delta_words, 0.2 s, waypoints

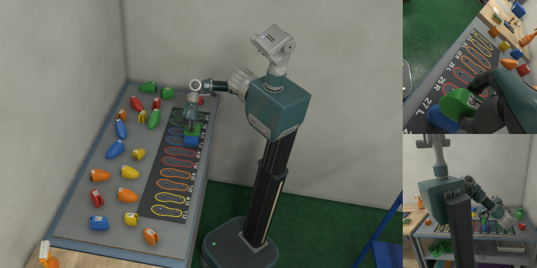R 44 1377 1528, 0 100 -1, -16 -1 -99, 36, tips 15 21 124, 23 71 125, 6 73 125, -10 43 55, -22 42 51. Base. Camera 1519, 5 68 73, 100 -7 0

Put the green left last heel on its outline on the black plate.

R right 0 tipaway 0 close 14t504534488i498480494m499484494r500500500l500500500 B460462499
